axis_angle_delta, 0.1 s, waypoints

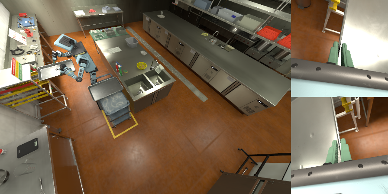R 512 -188 1097, 61 18 -78, 0 -98 -22, 8. L 451 192 1097, 61 -17 -77, 0 -98 21, 8. Base. Camera -64 2090 2506, -35 -42 -84, -84 54 8

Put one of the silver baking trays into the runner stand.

right position: -0.2 -0.3 0.2; rotation: -0.36 -0.80 -0.49 0.5; gripper: 0.0
left position: -0.2 0.1 0.2; rotation: 0.85 0.49 0.20 0.5; gripper: 0.0
base: 2.6 0.2 -0.1
